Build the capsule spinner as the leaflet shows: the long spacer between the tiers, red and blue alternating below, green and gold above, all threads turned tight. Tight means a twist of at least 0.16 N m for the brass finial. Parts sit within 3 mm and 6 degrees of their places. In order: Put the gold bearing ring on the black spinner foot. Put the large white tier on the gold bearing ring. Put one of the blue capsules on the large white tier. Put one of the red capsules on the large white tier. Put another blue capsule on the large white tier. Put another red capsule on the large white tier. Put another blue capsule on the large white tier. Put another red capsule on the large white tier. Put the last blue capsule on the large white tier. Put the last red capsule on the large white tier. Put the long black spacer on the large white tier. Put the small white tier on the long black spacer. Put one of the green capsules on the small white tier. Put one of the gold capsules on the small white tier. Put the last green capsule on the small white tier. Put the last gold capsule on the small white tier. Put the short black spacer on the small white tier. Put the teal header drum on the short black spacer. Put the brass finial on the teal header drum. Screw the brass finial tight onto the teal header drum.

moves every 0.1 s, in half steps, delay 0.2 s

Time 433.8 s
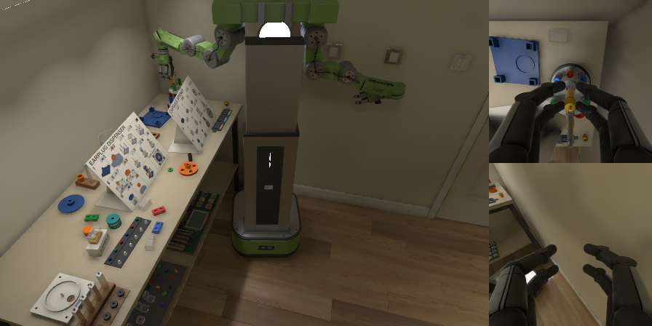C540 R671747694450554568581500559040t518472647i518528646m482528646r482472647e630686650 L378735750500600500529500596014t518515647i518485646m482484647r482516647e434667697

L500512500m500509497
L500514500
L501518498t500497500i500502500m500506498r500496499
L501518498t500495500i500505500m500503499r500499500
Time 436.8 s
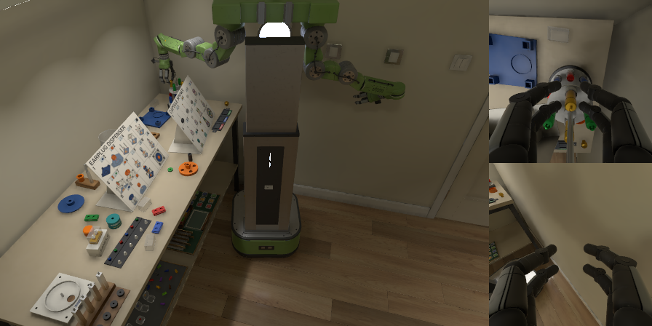C540 R671747694450554568581500559040t518472647i518528646m482528646r482472647e630686650 L378741750499600500526500596027t518521647i518478647m482478647r482522647e434669697

L499436492501504498500t500502500i500498500m500498500r500502500e502482494
L498426480503512500500t500504500i500497500m500497500r500503500e505484484
L498430468506520499500e510490472
L500436456510528500500e513502462
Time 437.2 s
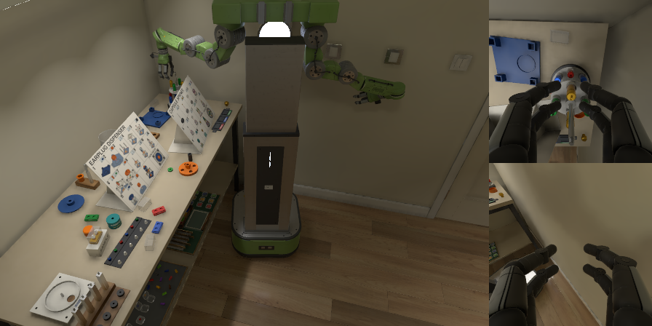C540 R671747694450554568581500559040t518472647i518528646m482528646r482472647e631686650 L378730748499600502530499595030t518523647i518477647m482477647r482523647e435666695

L501444452512534502500
L506462458512536502500
L511476470513538500500
L516486480513538500500
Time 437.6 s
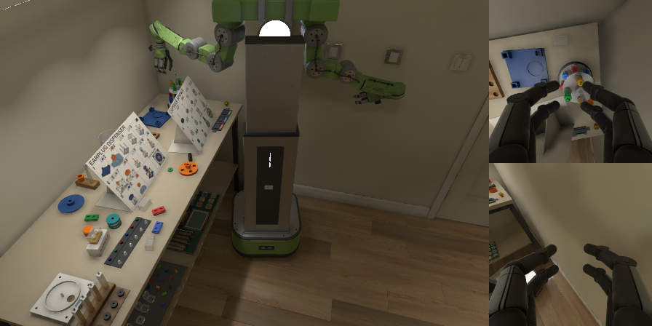C540 R671747693450554568581500559040t518472647i518528646m482528646r482472647e631685650 L378718740498599510550492586034t518525647i518475647m482475647r482525647e439668687

L519490482513538500500
L521490484513538500500
L519490482513538500500
L518490481512538502500
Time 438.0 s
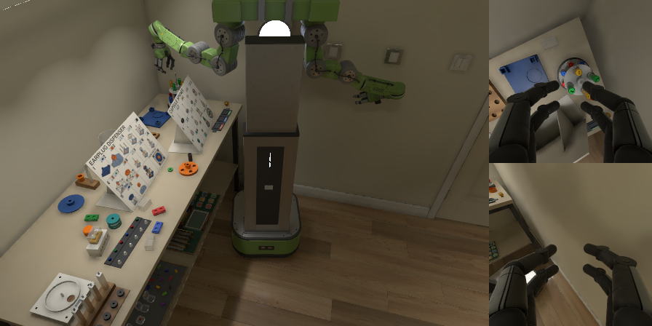C540 R671747694450554568581500559040t518472647i518528646m482528646r482472647e631685650 L382716737502598519572485568034t518525647i518475647m482475647r482525647e442671681

L519490479512538502500
L519488482514536501500
L521490481514536501500
L519490482513538500500
